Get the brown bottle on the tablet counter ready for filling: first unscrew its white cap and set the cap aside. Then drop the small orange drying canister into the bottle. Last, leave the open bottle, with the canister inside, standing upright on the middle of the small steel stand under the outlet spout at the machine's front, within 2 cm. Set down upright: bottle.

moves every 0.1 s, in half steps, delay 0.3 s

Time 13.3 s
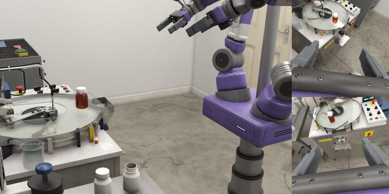C520 R524571690426551456452504588094e611518659 L544551567429557542552501586094e659525552

hold
R498502500
R492508503500502498500
R481518507499502492500e489498518
R467532510500504488500e483498531
R453544512501506486500e474500539
R441554512503508483500e464502547
R428564509503508481500e453504553
R417572502505510481500e441506557
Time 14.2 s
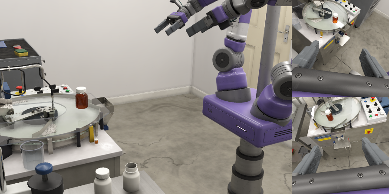C520 R520575691427554458454507588094e609518663 L544551567429557542552501586094e659525552

R406578494509510482500e431510555
R397580482511510484500e420516551
R388580463512510490500e410522542
R383578446513510494500
R384572427512510500500
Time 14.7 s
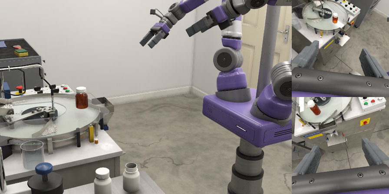C520 R500593692435567465462511592094e595519678 L544551567429557542552501586094e659525552

R386564408511510506500
R391556389508508511500
R400546373504506513500
R415538365503504516500
R431528362500504520500e420540459
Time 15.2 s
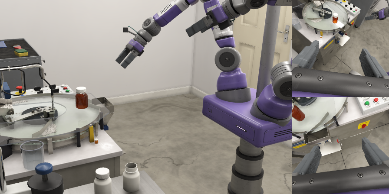C520 R469613676436573478470502595094e569527685 L544551567429557542552501586094e659526552

R446520365498502521500
R461512371493502519500
R474510385493502517500
R483506402493500516500e464528460
R491502424494500511500e475518464
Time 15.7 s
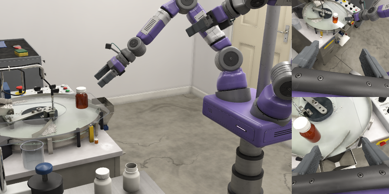C520 R448623641425563481474497596094e545538676 L544551567429557542552501586094e659525552

R497502448495500507500e484512476
R497500472497500505500e492508489
Re497504496
hold
hold
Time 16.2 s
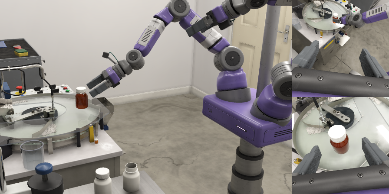C520 R444624618418553479475500597094e536544666 L544551566429557542552501586094e659525552

hold
R490510500500502502476
R479520498499504504500
R467532496497504507500
R461536497497506509500
R463534498499506508500
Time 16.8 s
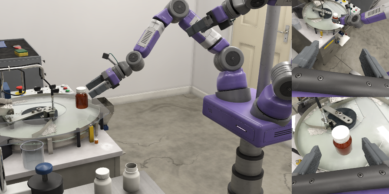C520 R443625617417552479475500597094e535546665 L544551567429557542552501586094e659526552

R473524497499506506500
R486512499
R496504499
hold
R502500500500500500472
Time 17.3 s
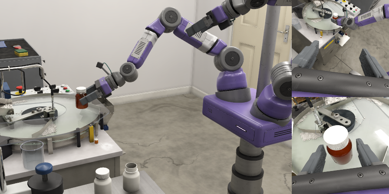C520 R434633616413546483480500598070e527556663 L544551567429557542552501586094e659526552

hold
R500500500
hold
hold
hold
hold
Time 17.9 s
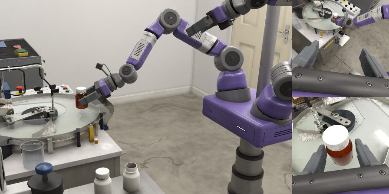C520 R433634616413546483481500598059e527557662 L544551567429557542552501586094e659526552

R500500500500500500492
hold
hold
R500500500500500500504
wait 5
R502496500 L496504501489508506460
R504490499 L490510502476518512500
R508480499500498500500 L482518503455534520500
R512472498502496502500 L474524503438548529500
R519470493505494503500 L470528503429556535500
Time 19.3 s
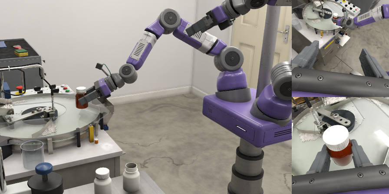C520 R434634616413546483481500598048e527557663 L543551567429557542554505584094e659526552

R526470487507490505500 L470530503425560536500
R535476478509482506500 L468530504421564536500
R538482471512478510500 L468530506421566536500
R539486467512476512500 L468530504423566536500
R542488464512474512500 L468530504423566534500
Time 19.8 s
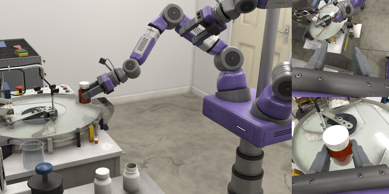C520 R438627614413544480476497597048e531551664 L537558567431561539573558537054e652524551

R542488464514474512500 L468530504424568532500
R543488466514476512500 L470530503426568531500
R542490464514476510500 L470528503426570531500
R541490466514476510500 L470528503426570529500
R541490466514474512500 L468530504428572529500
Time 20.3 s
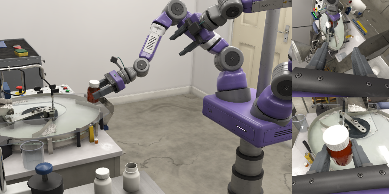C520 R449623605414539466457482588048e534547666 L528566569434566535545572447054e642522553

R543490466512474512500 L468530506428572529500
R543488466512476512500e511486496 L468530504428572527500
R545488466514474512500 L470528503430574527500
R547490465514474510500 L470530503430576527500
R544490464514474510500 L470530503429576525500
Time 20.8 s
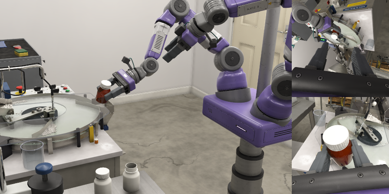C520 R460620596420535451441466573048e536545667 L520574570437571531478522405054e631520556

R544490464514474512500 L468530506431576522500
R545492466514474512500 L468530504433576522500
R545490468514476512500 L468530504433580524500
R543490468514476512500 L470530505431582524500e462508503
R539492469512478510500 L471534507433582524500
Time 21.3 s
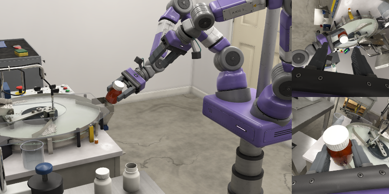C520 R472617587430535438430451552048e539541666 L512582571440575526425458449054e620521557

R532494476509482506500 L471534509437580523500
R522496484507488505500 L473534509441576523500
R514496489505492503500 L477532508447570522500
R507498495 L483524507460554517500
R502500498500498500500 L489516504473536511500
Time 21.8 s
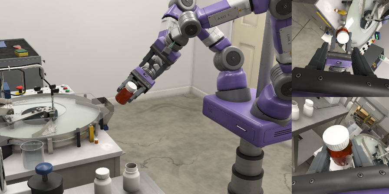C520 R483615579440536429427439531048e542538666 L503591573442578523433438542054e609524557

L494506503
L498502500496504501500
L500500500
hold
R500500500500500500490 L498502500
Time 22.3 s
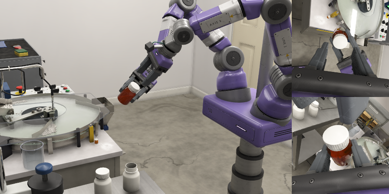C520 R485614577442537427427437526048e542538665 L499596574442578523468452581054e604527554

L492514503
L483526507
L473536511
L470540511
L475534510
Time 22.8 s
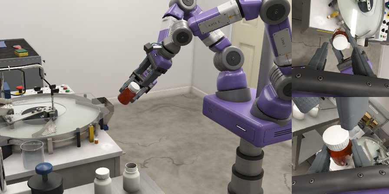C520 R485614577442537427427437526048e542538665 L498598575442578523468452582054e603527554

L485522507500502502478
L492510503
L496504501500500500500
hold
hold
